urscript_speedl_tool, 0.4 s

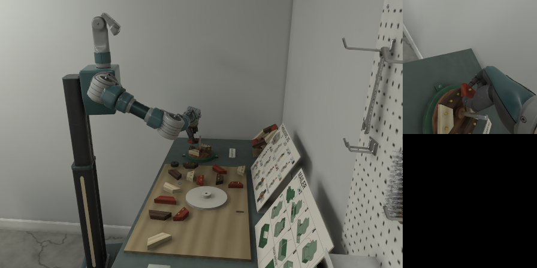R -55 695 1772, 19 98 7, -33 -1 95, 14, tips 15 26 124, 15 66 125, 7 45 62, -10 43 56, -22 42 51. Base. Camera 1648, 0 35 94, 100 0 0

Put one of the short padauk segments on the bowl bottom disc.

speedl(in_tool([-0.033, 0.018, 0.033, -0.04, 0.00, -0.15]), a=5)
rq_move(254)
set_thumb([0.000, 0.000, 0.000])
set_index([0.000, 0.000, 0.000])
set_middle([0.000, 0.000, 0.000])
set_ring([0.000, 0.000, 0.000])
set_little([0.000, 0.000, 0.000])
set_base([0.000, 0.000, 0.000])
